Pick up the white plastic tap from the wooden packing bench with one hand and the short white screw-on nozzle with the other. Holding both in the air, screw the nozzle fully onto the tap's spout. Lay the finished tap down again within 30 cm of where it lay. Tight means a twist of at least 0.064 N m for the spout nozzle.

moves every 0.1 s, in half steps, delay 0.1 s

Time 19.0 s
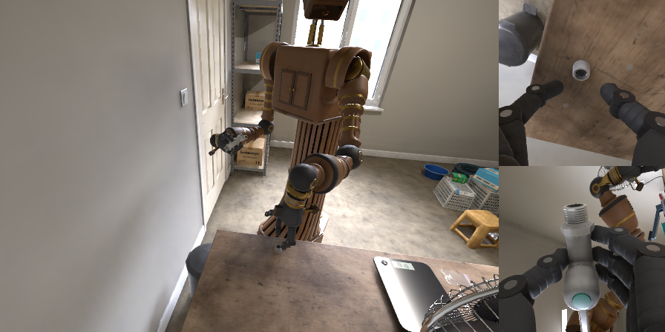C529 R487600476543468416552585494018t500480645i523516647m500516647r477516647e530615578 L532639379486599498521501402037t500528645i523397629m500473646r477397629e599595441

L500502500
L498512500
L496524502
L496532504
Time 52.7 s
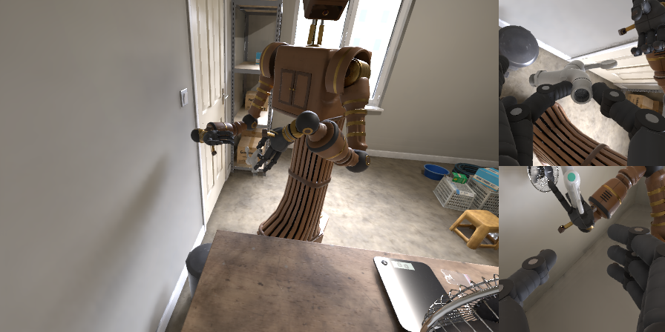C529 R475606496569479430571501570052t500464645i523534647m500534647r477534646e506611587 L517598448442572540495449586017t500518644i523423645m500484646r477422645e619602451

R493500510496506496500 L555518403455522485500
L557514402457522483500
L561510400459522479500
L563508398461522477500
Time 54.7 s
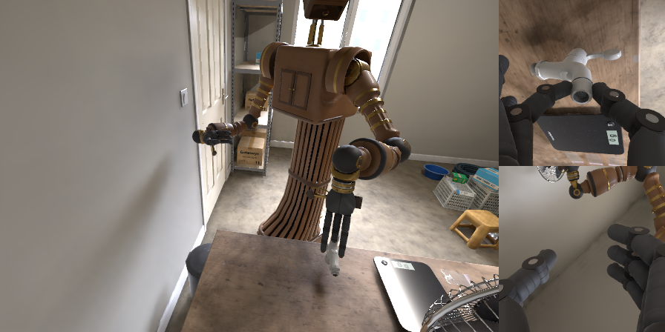C529 R474606498565476428574501567052t500464645i523534647m500534647r477534646e506612588 L570624371502598479543518588017t500518644i523423645m500484646r477422645e635583435

hold
R500500500
R498500498
hold
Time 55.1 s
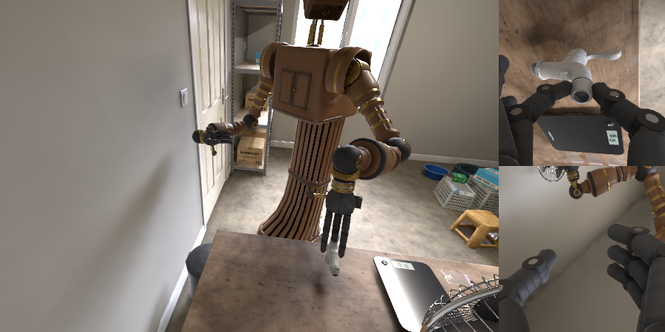C529 R474606498565476428574501567052t500464645i523534647m500534647r477534646e506612588 L570624371502598479543518588017t500518644i523423645m500484646r477422645e635583435

hold
R500498500
hold
hold
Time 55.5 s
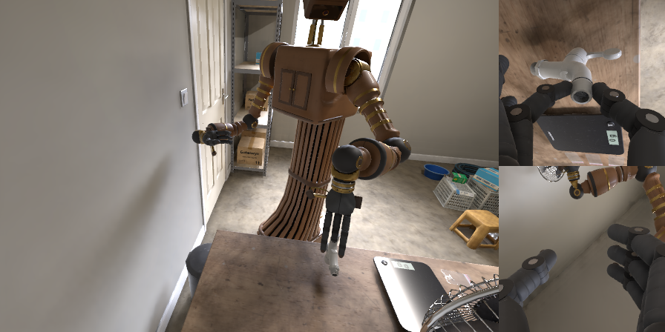C529 R474606497565476428574501567052t500464645i523534647m500534647r477534646e506612588 L570624371502598479543518588017t500518644i523423645m500484646r477422645e635583435

L500504500498500496500
L500512500494500494500
L500516502492498493500
L500516504494498494500
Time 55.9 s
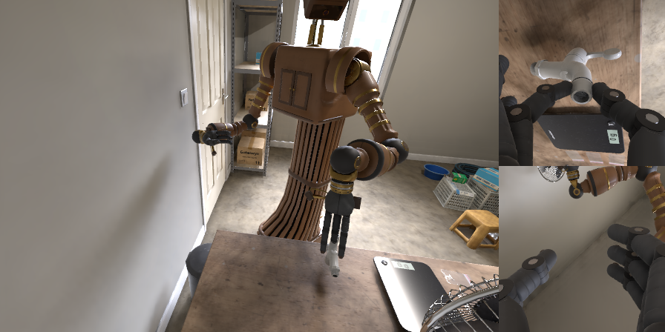C529 R474606497565476428574501567052t500464645i523534647m500534647r477534646e506612588 L570626371505597477543519588017t500518644i523423645m500484646r477422645e633585436

L500514502496500494500
L500510500496500496500
L500506500
L500506502
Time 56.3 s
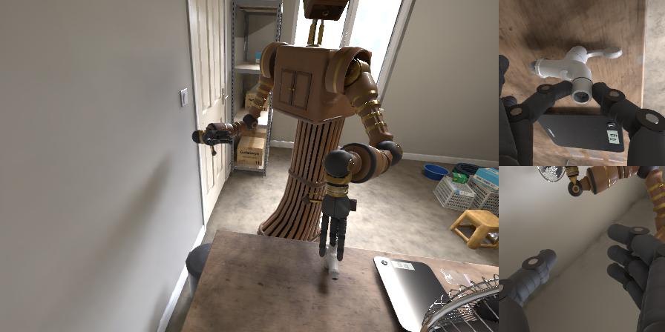C529 R474606497565476428574501567052t500464645i523534647m500534647r477534646e506612588 L570629371509596474544520588017t500518644i523423645m500484646r477422645e631588438

hold
hold
hold
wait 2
Lt500491497m500514495
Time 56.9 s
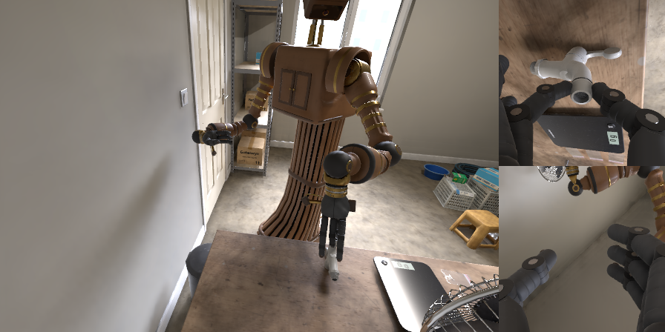C529 R474606497565476428574501567052t500464645i523534647m500534647r477534646e506612588 L570629371509596474544520588019t500519645i523423645m500482647r477422645e631588438

Lt500499500m500502500
L500500500t500501500m500499500
Lt500503500m500498500
R500500500 Lt500504500m500497500
Lt500508500i500494497m500493500r500494497
Lt500513500i500486492m500487500r500487493
Li500486492m500489500r500486492
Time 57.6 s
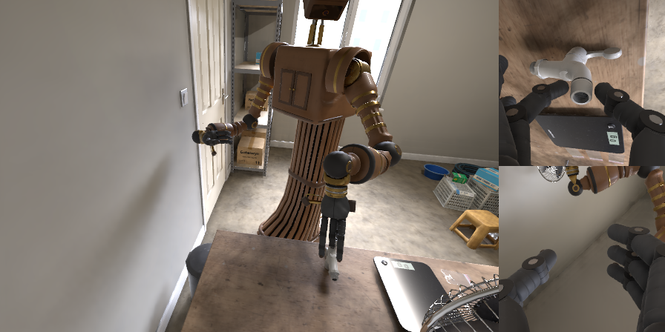C529 R474606497565476428574501567052t500464645i523534647m500534647r477534646e506612588 L570629371509596474544520588033t500526645i523418643m500475647r477417643e631588438

Li500486492r500487492
Li500488492r500489492
Li500490492r500491494
Lr500493495
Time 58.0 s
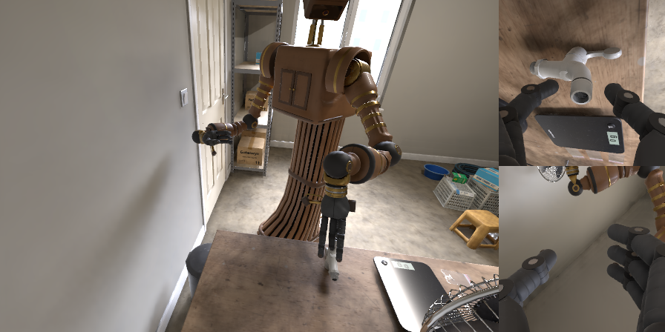C529 R474606497565476428574501567052t500464645i523534647m500534647r477534646e506611588 L569629371509596474544520588047t500533645i523401633m500468647r477402633e631588438

L500492502i500496496r500495496
L500480506
L499468510498502500500i500496496
L501460512494504500500r500498498
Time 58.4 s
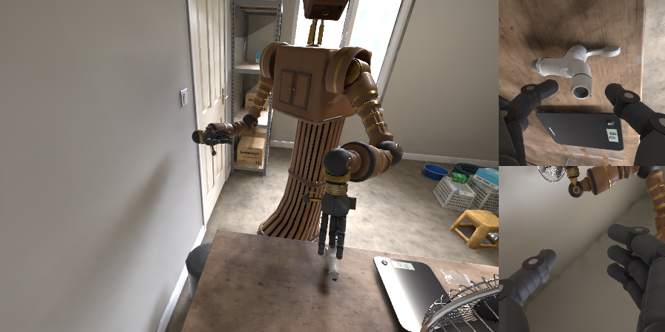C529 R474606497565476428574501567052t500464645i523534647m500534647r477534646e506611588 L569625372508596473544521587048t500533645i523402633m500468647r477399631e632587437

L505454514486508499500
L511450519478516499500
L514452523472520498500
L512452525470522498500i500496496
